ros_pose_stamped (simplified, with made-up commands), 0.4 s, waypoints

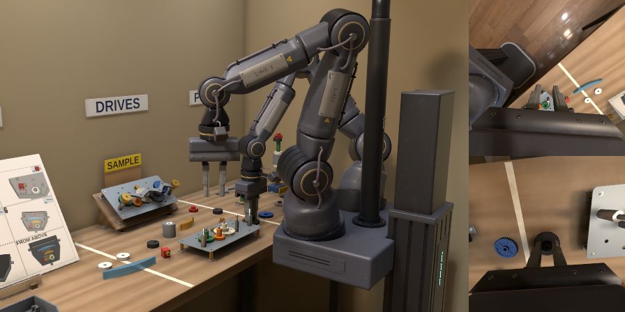R 352 10 23, 0 0 -100, 0 100 0, 20. L 181 401 221, 0 0 -100, 74 68 0, 23. Camera -516 1254 524, 59 -78 -20, -80 -60 0
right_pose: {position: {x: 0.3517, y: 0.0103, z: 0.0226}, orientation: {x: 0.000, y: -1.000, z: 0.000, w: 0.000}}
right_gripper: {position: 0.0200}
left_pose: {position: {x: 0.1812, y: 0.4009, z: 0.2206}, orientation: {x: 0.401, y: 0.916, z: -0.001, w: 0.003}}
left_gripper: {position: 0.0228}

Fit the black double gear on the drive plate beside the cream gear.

right_pose: {position: {x: 0.3466, y: 0.0242, z: 0.0961}, orientation: {x: 0.000, y: -1.000, z: -0.001, w: -0.001}}
right_gripper: {position: 0.0000}
left_pose: {position: {x: 0.1811, y: 0.4007, z: 0.2207}, orientation: {x: 0.401, y: 0.916, z: 0.000, w: 0.003}}
